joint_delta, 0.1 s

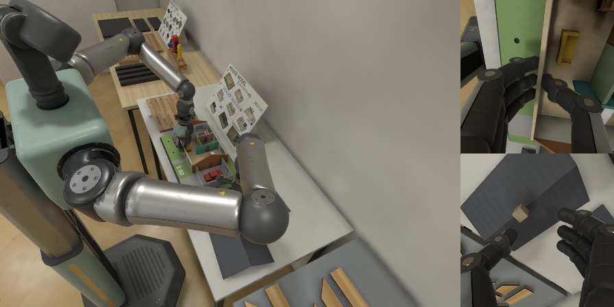R joints 106 50 -118 117 -71 2 113, 462 -262 160, 0 0 -100, 75 66 0, 49, tips 0 -34 145, 23 32 146, 0 33 147, -23 33 147. L joints 93 36 -119 104 -66 1 -30, 452 199 61, -12 1 -99, 99 -12 -12, 0, tips 0 12 144, 23 -5 146, 0 -6 146, -23 -6 147. Torso joints 811. Base. Camera 102 -643 995, 41 54 -73, 83 -55 7

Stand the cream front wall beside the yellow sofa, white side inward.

Rt500500500i500500500m500500500r500500500 L499495499495497501501500t500481491i500513494m500507497r500511495 B500500500
